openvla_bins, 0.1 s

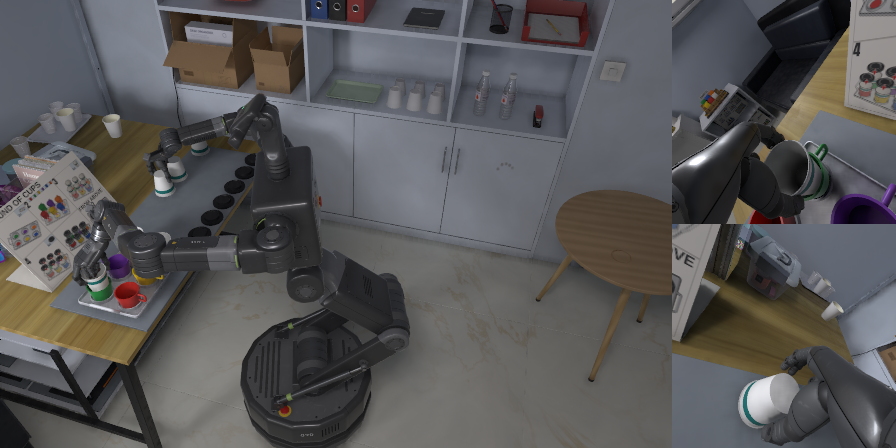R -690 -191 2126, 1 75 66, -80 -39 46, 79, tips 15 0 125, 24 93 125, 6 94 125, -10 40 66, -22 39 59. L -758 157 1694, 1 75 66, 67 -49 55, 65, tips 14 -7 124, 24 -87 125, 6 -86 125, -10 -41 65, -21 -39 59. Base. Camera 2094, -1 -75 -66

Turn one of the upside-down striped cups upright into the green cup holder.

128 128 128 128 128 128 209 128 128 128 128 128 128 128 128 128 128 128 128 128 128 128 129 131 131 128 128 128 169 128 128 128 128 128 128 128 128 128 128 128 128 128 128 128 128 128 128
